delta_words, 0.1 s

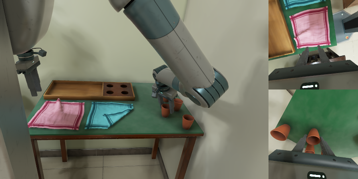R 234 541 878, 30 91 30, -72 0 70, 57. L -444 458 809, 11 99 1, 4 0 -100, 40. Base. Camera 591, 4 45 89, 100 -9 0

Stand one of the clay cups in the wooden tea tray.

R left 1 up 13 away 1 close 5 L right 0 B500500500
